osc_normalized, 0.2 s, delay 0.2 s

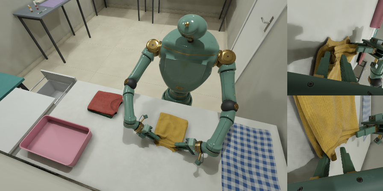R 624 -70 41, 6 83 -55, -2 56 83, 24. L 628 73 40, -1 -83 -56, -6 -56 83, 24. Base. Camera 1000 4 964, -59 -22 -78, -32 95 -3

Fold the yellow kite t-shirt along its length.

[0.004, 0.011, 0.002, 0.000, 0.000, 0.000, 0.56, 0.008, -0.032, 0.007, 0.000, 0.000, 0.000, 0.55, 0.000, 0.000, 0.000]
